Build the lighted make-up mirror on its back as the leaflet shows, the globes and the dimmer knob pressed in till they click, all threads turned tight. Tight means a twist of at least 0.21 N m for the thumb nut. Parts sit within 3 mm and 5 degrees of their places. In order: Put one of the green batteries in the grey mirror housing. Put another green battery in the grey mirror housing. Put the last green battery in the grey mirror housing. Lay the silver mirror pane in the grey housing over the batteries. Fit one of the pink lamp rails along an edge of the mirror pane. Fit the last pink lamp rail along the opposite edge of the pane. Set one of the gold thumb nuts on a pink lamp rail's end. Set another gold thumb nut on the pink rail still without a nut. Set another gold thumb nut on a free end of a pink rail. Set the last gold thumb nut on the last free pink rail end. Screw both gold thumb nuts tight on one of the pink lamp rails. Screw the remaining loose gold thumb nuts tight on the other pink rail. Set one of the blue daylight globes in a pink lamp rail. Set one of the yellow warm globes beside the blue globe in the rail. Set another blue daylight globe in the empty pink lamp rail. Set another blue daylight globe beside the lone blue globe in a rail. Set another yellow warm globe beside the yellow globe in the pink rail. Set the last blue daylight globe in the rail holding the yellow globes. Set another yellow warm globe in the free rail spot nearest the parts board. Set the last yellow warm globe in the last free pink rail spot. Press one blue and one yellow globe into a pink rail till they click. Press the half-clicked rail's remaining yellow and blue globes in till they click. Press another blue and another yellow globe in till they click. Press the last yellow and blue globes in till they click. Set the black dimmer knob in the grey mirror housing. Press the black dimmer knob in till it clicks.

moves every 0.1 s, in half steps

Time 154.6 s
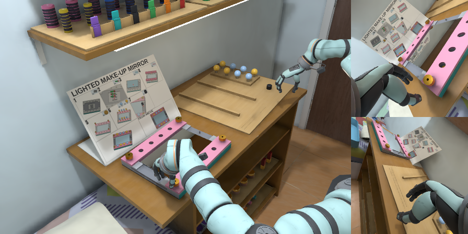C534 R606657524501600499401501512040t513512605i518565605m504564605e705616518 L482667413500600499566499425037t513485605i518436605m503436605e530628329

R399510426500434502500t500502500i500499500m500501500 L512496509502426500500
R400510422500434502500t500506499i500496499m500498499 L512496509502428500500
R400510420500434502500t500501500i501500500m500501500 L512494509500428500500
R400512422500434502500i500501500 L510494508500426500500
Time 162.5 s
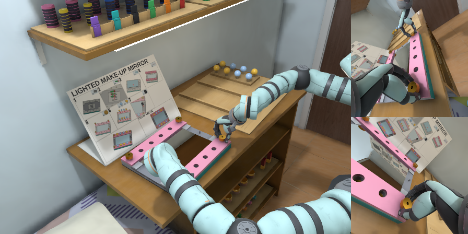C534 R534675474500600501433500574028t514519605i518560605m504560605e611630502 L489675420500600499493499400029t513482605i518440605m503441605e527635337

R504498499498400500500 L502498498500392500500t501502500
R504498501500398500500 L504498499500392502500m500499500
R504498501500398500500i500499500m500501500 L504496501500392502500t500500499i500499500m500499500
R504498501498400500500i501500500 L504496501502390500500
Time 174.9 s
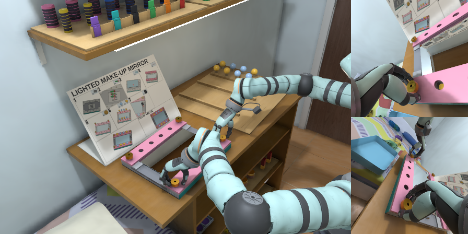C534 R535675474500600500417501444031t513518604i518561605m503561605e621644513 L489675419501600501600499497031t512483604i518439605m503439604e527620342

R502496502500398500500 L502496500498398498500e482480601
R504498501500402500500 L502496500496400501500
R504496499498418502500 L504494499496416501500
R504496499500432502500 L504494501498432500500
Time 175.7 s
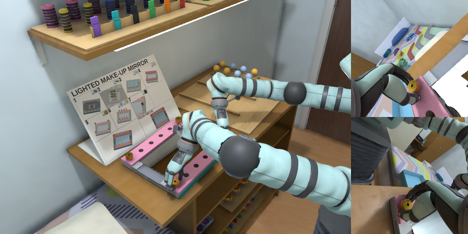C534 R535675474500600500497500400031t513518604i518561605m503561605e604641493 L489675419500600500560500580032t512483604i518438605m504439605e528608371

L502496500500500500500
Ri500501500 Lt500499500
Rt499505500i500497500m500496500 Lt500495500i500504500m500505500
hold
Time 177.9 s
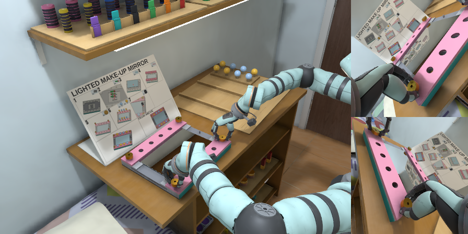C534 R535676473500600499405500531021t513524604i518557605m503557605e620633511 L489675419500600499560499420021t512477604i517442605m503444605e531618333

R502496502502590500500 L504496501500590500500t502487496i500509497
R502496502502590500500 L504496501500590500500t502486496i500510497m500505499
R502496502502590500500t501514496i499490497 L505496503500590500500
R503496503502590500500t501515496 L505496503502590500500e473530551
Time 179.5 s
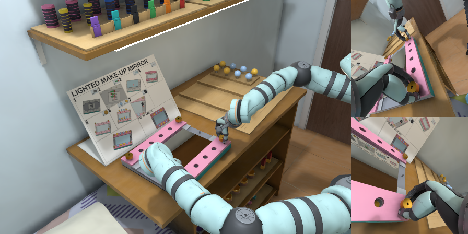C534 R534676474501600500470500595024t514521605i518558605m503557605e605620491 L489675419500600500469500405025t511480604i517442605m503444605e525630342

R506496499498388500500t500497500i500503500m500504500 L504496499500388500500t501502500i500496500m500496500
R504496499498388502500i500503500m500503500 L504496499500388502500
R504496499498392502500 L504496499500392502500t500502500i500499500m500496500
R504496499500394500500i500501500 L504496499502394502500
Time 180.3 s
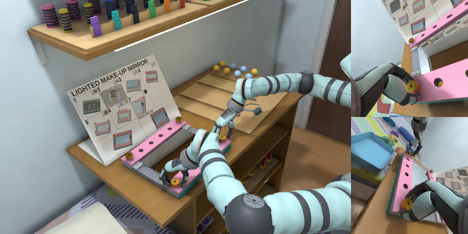C534 R535676474501600500414501449031t514517605i518561605m503561605e622642513 L489676419501600501600499492032t513483604i517439605m504438605e527621341

R502496502498386502500 L502494502496384501500e479478607
R504496501498394502500 L502494500498394500500
R504496499498414502500m500501500 L504494499496414501500
R503494497500432502500t499500500i500501500 L506494499496432501500
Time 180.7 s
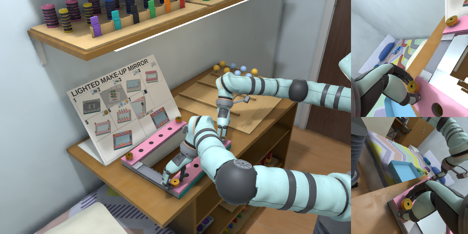C534 R535676474500600499470499405031t514517605i518561605m503561605e612645504 L489676419500600500580499561032t513483604i517439605m504438605e525616360

R506496499502438500500 L506496501498438500500e511462575
R506496499500454500500 L504496501500454500500e520452569
R506496499500480500500 L502492500500478500500
hold
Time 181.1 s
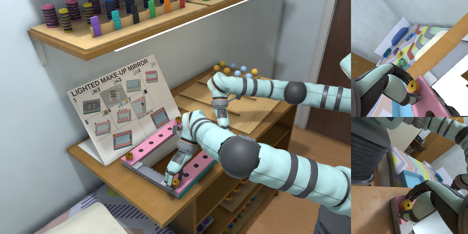C534 R535675474500600499497499400032t513517605i518562605m503562605e605641494 L489675419500600500560500580032t513483604i517439605m504438605e528608371

hold
hold
hold
Rt500504500i500498500m500497500 Lt500497500i500502500m500503500
Rt500506500i500496500m500495500 Lt500495500i500504500m500505500
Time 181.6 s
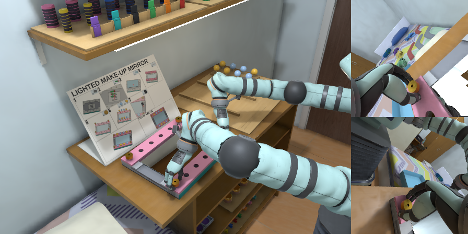C534 R535675474500600499496499400029t513519605i518561605m503561605e605641494 L489675419501600500560500580030t513482604i517440605m504439605e528608371

hold
Ri500496500m500496500 Lt500496500i500504500m500504500
Rt500503499i500500501m500499500 Lt500499500i500501500m499500500
Rt500509497i500497499m500498499 Lt500493498i500504499m500501499
Rt501515495i500493498m501496498 Lt501487496i500508498m500503498
Rt501516495i500492497m501495498 Lt501486496i500509498
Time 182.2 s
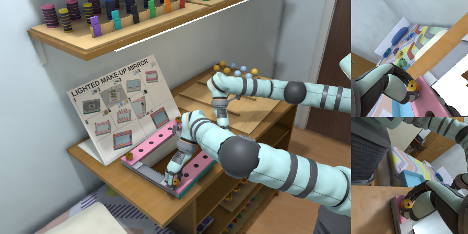C534 R535676474500600499496499400021t513523604i518556605m503558605e605641494 L489676419501600500560500580021t513477604i518442605m503444604e528608371

R504496499500506502500t501513497i500494499 L504496499500506502500t501486496i500511497m500505499
R503496497500538502500t500510498i500496499m500495499 L502496500500538502500
R503496497500572500500 L502496500500572500500
R502496498500586500500t500511497i499496499 L502496500500586500500
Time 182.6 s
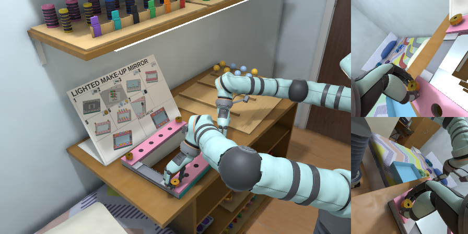C534 R535675474500600500468500405021t513523604i518555605m504558605e611644503 L489676419500600500580500559020t513476604i518442605m503444605e527609363

R502498498500588500500t500513496i499495499m500495498 L502496500500588500500
R502498500498588500500t501515496m500494498 L502496500500588500500
R500496500498588500500i499494498 L502496502500588500500e509518430
R500496500498588500500i499493498 L502496502500588500500
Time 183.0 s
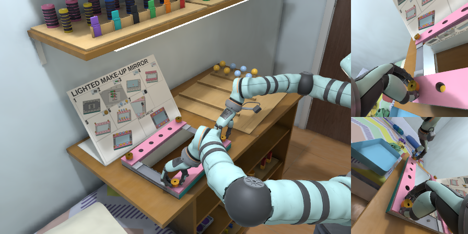C534 R535675473500600500411501454020t514524604i518556605m503558605e621642513 L489675419500600499599500487020t512476604i518442605m503444605e528614346

R500498502500588502500 L502496502502588500500
R500498502500590500500 L504496501502588500500
R500498502498590500500 L504496501500590498500
R503496503500590500500 L505496503500590498500
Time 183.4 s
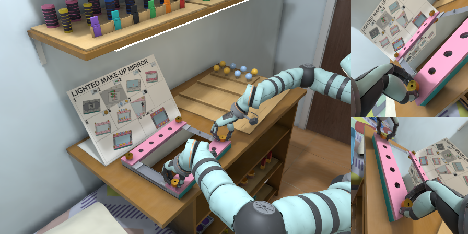C534 R534676473500600500402500520020t514524604i518556605m503558605e620634512 L489676419500600499569499428020t512476604i518442605m503444605e531617334

R503496503500590500500 L505496503500588500500
R503498503500590500500 L504496501500588500500t503486496
R503498505500590500500t498514496 L505496503502590500500
R503496505500590500500 L505496503502590500500
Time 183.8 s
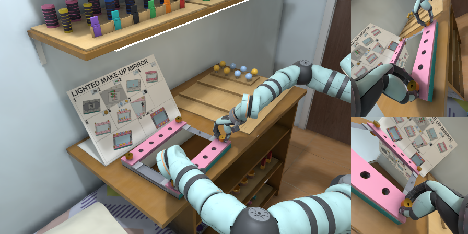C534 R534676473500600500437500578020t515524604i518556605m503557605e611624501 L488676419500600500509500400020t512476604i518442605m503444605e529622335

R505498505500590500500 L507496503500588500500e473528553
R505498505500590500500 L507496505500590502500
R505496505500584500500 L507494505500584502500e475542569
R507496503500552500500 L509494502500552500500
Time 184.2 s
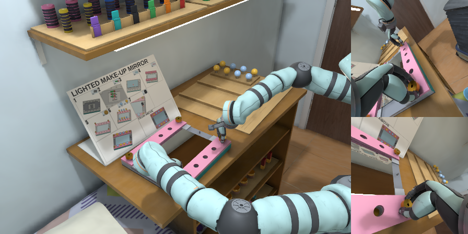C534 R533675474499600500495500600020t514523605i518555605m503556605e602618485 L488676419500600501449501414020t513477604i518443605m503445605e524628346

Rt497515495i500495498
Rt497513496i500496499m501496499
R508496500500500498500t497513496i500497499
Rt497515495i499496499
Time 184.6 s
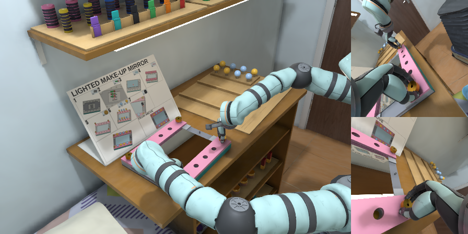C534 R533675474500600501499499600021t514523605i518555604m504557605e601618482 L488676419500600501446501416021t512477604i518443605m503445605e524630348

Rt497516495i499495499m500495498
Rt498512497i499496499m500496499 Lt503488497i499507498m500502499
R509498502498496500500t499504499i500498499m500499499 L506496501498496500500t501496499i500502499m500501499
R508498500498486500500t500499500i500501500m500501500 L506496501498486500500t500501500i500499500m500499500e501510496
R508498500498450498500t500499500i500502500m500502500 L508496500498450500500t500501500i500499500m500499500
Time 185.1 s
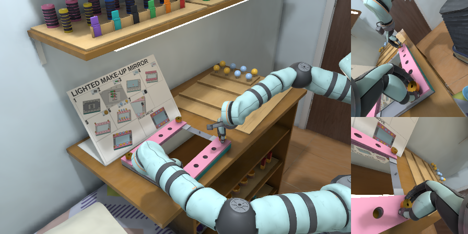C534 R534675474499600501496499600022t514521605i518556604m504557605e602618484 L488676419500600501448501415022t512478604i518443605m503445604e524630347

R506498499498412498500t499499500i500502500m500503500 L506496501498412500500t500501500i500498500m500498500
R505498497498392498500t499498500i500503500m500503500 L504496499498394502500t501501500i500497500m500497500
R505498497498386498500t499497500i500503500m500503500 L504496499500388502500t501502500m500497500
R503498497498388500500i500503500 L504496499502390500500i500499500
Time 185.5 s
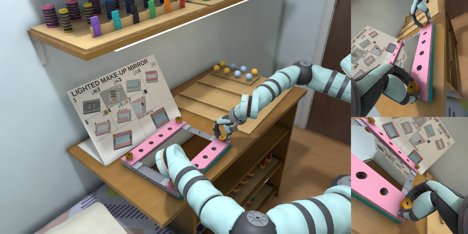C534 R534675474501600500427500569028t514519605i518560605m504560605e612626502 L489676419500600499523499403027t512481604i518440605m503442605e529624334

R504498499498392500500 L504496499502394500500t500502500m500498500
R504498499498390500500i500501500 L504496501500394502500m500498500
R504498499498386500500i500499500 L502496502500388502500t500501500
R504496501498384500500 L502496500500384502500
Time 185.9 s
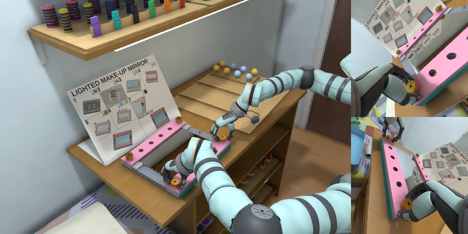C534 R535676473501600501400501492031t514517605i518561605m504561605e621637513 L489676419501600500587499451030t512482604i518440605m503439605e529620336

R503494503496384501500t499500500i500500501 L502496500498386500500
R502496502496384501500 L502494502498386500500i500500501
R502496502497386503500 L504496501498386500500e486468610
R502496500497404503500 L504496499496404501500i500499500
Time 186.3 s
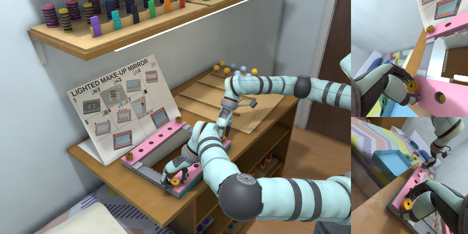C534 R535676474501600500443501418032t513517605i518561606m504561605e616644508 L489676419501600501593499536031t512482604i518439605m503439605e525616354

R504496499498426502500 L504492499496426501500
R506496499500438500500 L506494499498438500500
R504494499502444500500 L506496501498446500500
R504496499502466502500e471482455 L504496501498466500500e517464556
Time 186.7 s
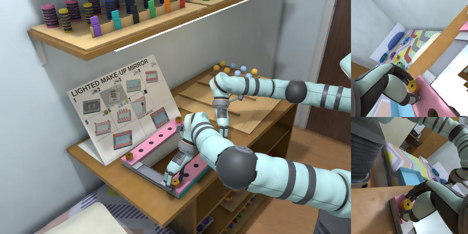C534 R535675474500600499492499400032t513517605i518561606m504561605e606641495 L489676419500600500564500577031t512482604i518439605m503439605e527611368

L502494500
hold
hold
R504498499500500500500
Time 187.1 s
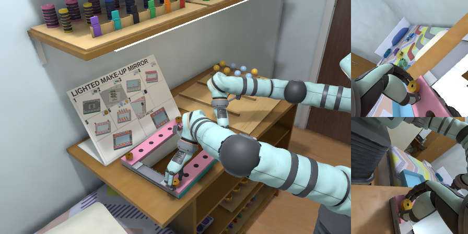C534 R535675474500600500496500400032t513517605i518561606m504561605e605640494 L489675419500600500560500580031t512482604i518439605m503439605e528607371

hold
L502496502
L502496502
hold
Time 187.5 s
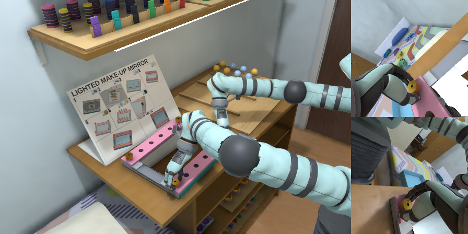C534 R535676474500600500496500400032t513517605i518561606m504561605e605641494 L489676419500600499560500580031t512482604i518439605m503439605e528607372

hold
Rt500506500i500494500m500495500 Lt500495500i500504500m500504500
hold
Rm500495500
Rt500505499i499496499m500499500 Lt501500500i500499500m500499500
Rt501511497i499493498m500498499 Lt501495499i500503500m501500500
Rt501516495i499490497m500496498 Lt501488497i499507498m501502499
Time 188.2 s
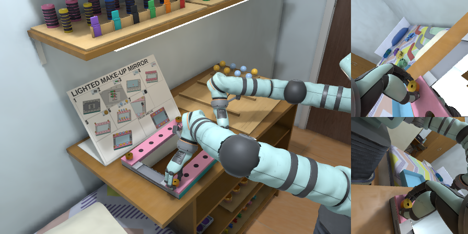C534 R535676474500600500496500400022t513522605i518556606m504557605e605641494 L489676419500600499560500580024t513478604i518441605m503442605e528607372

Lt501485496i499510498m500504499
Rt501516495i500489496m500494498
R503496497500520500500 L502496500500520500500t501486496i500511497m500504499
R503496497500558500500 L502496498502554500500
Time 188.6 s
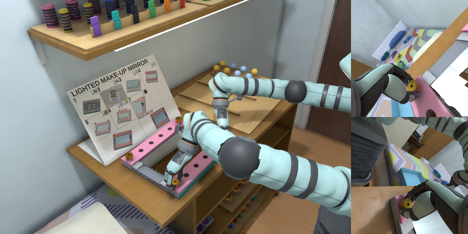C534 R535676474500600500484500401020t513523604i519555605m503556605e606641497 L489676419500600500570500572021t512476604i517442605m503444604e528607370

R503494497500582500500t500516495i499490497 L502496498502578500500
R502496498500588500500t500515496i499491498m500496499 L502496500500586500500
R502496500500588500500t501516495m500495498 L502498500500586502500
R502496500498588500500 L502498500502586500500
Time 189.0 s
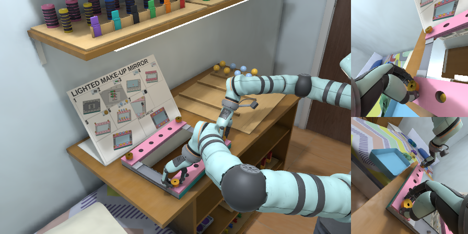C534 R535676473501600501426501433020t513523604i519555605m503557605e618643510 L489676419500600500599500515021t512476604i518442605m504444604e527612353

R500496500498590502500t501514496 L502496500500586500500
R500496500500590502500t501512497i499492498m501495499 L500496502500588500500
R500496500500588500500t500511497i499493498m501496499 L502498502500588500500e513514450
R500496502498588500500t500510498i499494498e484470485 L502496502502586500500
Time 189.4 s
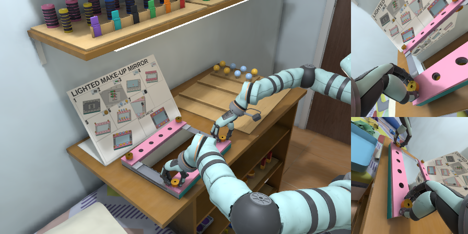C534 R534676473500600501400500495021t513523604i519555605m504557605e622635513 L489676419500600499587500450021t512477604i518442605m504444604e529616338

R502496502498590500500t500509498m500497499 L502498502502586498500
R503496503500590500500t501508498i499495499 L502498502500586500500
R502496502500590500500t501506499i499495499 L502496502500588502500
R503498503500590500500t500508498i499494499m500496499 L502496502500588502500
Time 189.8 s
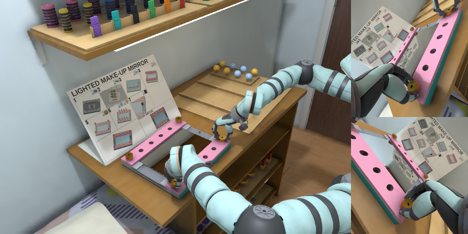C534 R534676473500600500415500552021t513523604i519556606m503558605e615627506 L489676419500600500545499411021t512477604i518442605m504444604e531619333

R503496503500590500500 L503496503500588500500
R503496503500590500500t499507498 L503496503500588500500t503485496
R503498503500590500500i499494498m500497499 L505496503500588500500
R505498503500590500500t499506499i499496499m500498500 L505496503500588500500
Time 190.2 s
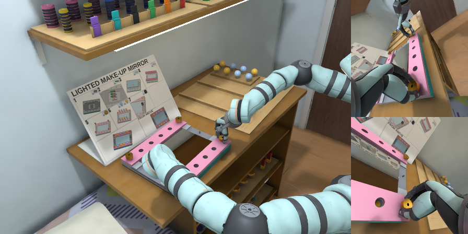C534 R534676474500600500476500597022t513522605i518555605m503556605e605619491 L488676419500600500472500404021t513477604i518443605m504445604e527625340

R504496501500568500500t499505499i499497499m500499500 L507496503500568500500
R506494499500532502500t500509498i499495499m500498499 L507496503500532502500
Rt501511497i499494498 L507496503498510502500
R506496501500500500500t501510498 L506496501498502500500
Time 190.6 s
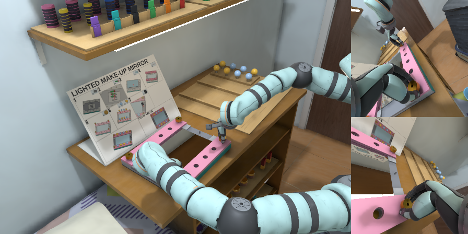C534 R534676474500600500499500600022t513522604i518556605m503557605e601617482 L488676419500600501451501413021t514477604i518443605m504445604e524628347

L506496501t500484495m500502500
Rt501513497i500492498m500496499
R504496499500496500500t500507498i500496499m500498499 L506496501498498500500t500492498i500505499m500501500
R504496501500494500500t500500499i500500501m500501500 L506496501498496500500t501500500i500501500m500500499
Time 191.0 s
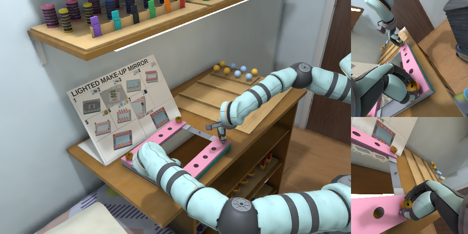C534 R534676474500600501497499600022t513522604i518556605m503557605e601617482 L488676419500600501453501412021t513478604i518443605m504445605e524628346

R506496501498470500500t500499500i500501500 L506496501498472500500t501501500i500499500m500499499e502512483
R506498499498428500500t500498500i500502500m500502500 L504498501496432501500t501501500i500498500m500498500
R506498499500400500500t499498500i500502499m500503500 L504498499498404500500t501501500i500497500m500497500
R506496499500388500500t500497500i500503500m500503500 L506494499500394502500t501502500i500497500m500497500
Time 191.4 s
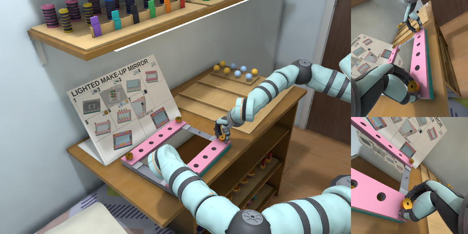C534 R534676474501600501443500582027t513520604i518559605m503559605e607621495 L488676419500600499507499400026t513480605i518440605m504443604e527627337

R504496499498386500500t500497500 L506496499500394502500
R504496499498388500500i499502500 L504496501500396500500t500503500i499500500m500498501
R504498499498388500500i499502500m500501500 L502496502500394500500i499500500m500498501
R504498501498386500500i500501500 L502496500500390500500
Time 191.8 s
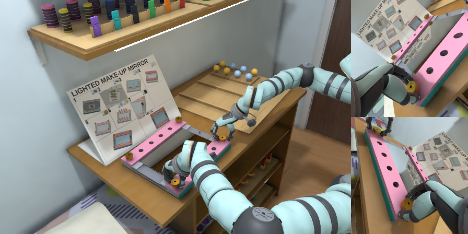C534 R535676473501600501402501522031t513517604i518561606m503561605e619632511 L489676419501600499570499428030t514482605i517439605m504440605e530621333

R504496501498386502500 L502496500500388502500t499501500i500499500e482486555
R502496502497386503500 L500496500498388502500t499500500m500499500
R503496503496384501500 L500494500498388502500
R502496502498386500500 L502496500498390500500e482478602
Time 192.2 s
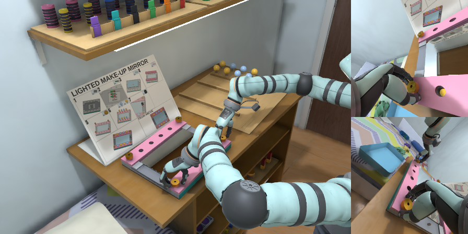C534 R535676474501600500421501438032t513517604i518562606m503561605e620643512 L489676419501600501600499506032t513483605i517439605m504439605e526618347

R502496502498386502500 L504496499496390501500m500499500
R502496500498384502500 L504494499496390501500e501468615
R503496497498406502500 L504494501496410501500
R505496497500454502500 L502492500498454500500
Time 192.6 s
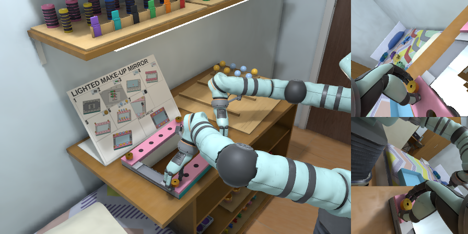C534 R535676474500600498495498400032t513517604i518562606m503561605e606641496 L489676420500600500564500577032t513483605i517438605m503438605e527611368

R506496499502488500500 L504494499
hold
hold
hold
Rt500505500i500494500m500495500 Lt500495500i500504500m500504500
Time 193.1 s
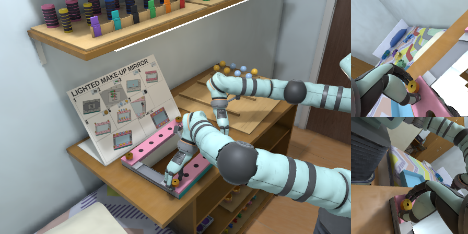C534 R535676474500600499497499400032t513517604i518562606m503561605e605640494 L489676419500600500563500578032t513483605i517438605m503438605e527610369

hold
Rt500505500 Lt500495500m500504500
Ri500497499m500499500 Lt500499500i500499500m500499500
Rt500508498i499494498m500498499 Lt500495499i500502500m500500499
Rt501514496i499491497m500496498 Lt500493498i500504499
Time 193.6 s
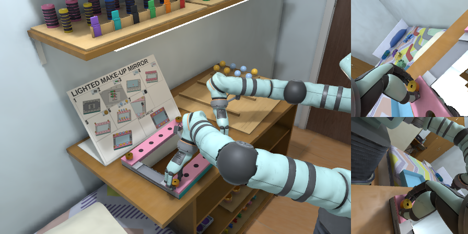C534 R535676474500600499496499400023t513521605i518556605m503557605e605640494 L489676419500600500563500578025t513479605i517441605m504441605e527610369

R506496499500518500500t501516495i499490497m500495498 L504496499500516500500m500501500
R506496499502554500500i500489497 L503496497500550500500i500504499m500502500
R504496499500580500500m501495499 L503496497500574500500t500493498i500505499
R503496497500588502500 L503494497500584500500t500491498i500506499m500502500e496520429
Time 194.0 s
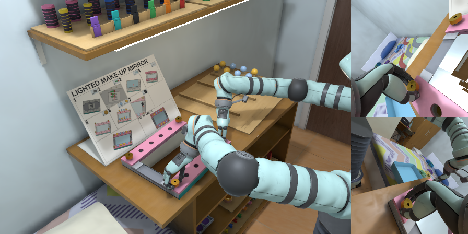C534 R535676474501600500461500408021t512523604i518555605m503557605e612644504 L489676419501600500585500553023t513477604i517442605m504443604e526613360

R503496497500588502500e546508549 L503496497500586502500t500490498i500507499m500502500
R504496499498588502500 L503496497502586502500t500489497i500508498m500503499
R502496500498590500500 L502496500500586500500t500488497i500510498
R502496500500590500500t505514496m500494498 L502496500500586500500t500487496i499511497m500504499e515512441
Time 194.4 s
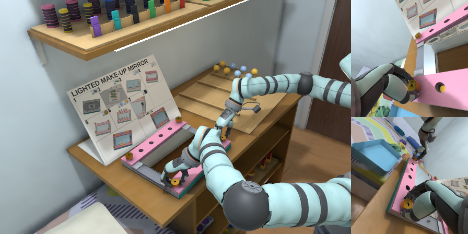C534 R535676473500600500412500453021t511523604i519555605m504557605e622641513 L489676419500600499600500490021t513476604i518442605m503443604e527617344

R502496500500590500500 L502496500502586500500
R502498500500588500500 L502496502502586500500t501486496i499512497m500504499
R502498502500588500500 L504496501502584500500
R502496502500590500500 L504496501502584500500
